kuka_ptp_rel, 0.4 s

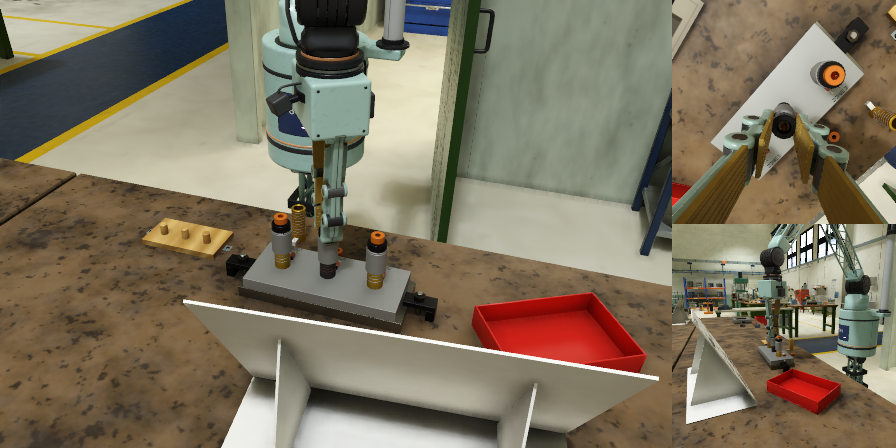R joints -22 44 98 0 39 -102, 780 306 144, 0 0 -100, -83 -56 0, 27. Torso joints 222. Camera 1493 550 624, -80 -26 -54, -32 95 1

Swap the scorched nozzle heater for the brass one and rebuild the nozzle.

PTP_REL {A1 0.01, A2 -0.02, A3 0.03, A4 0.04, A5 -0.08, A6 -34.69}
GRIP(17.0)
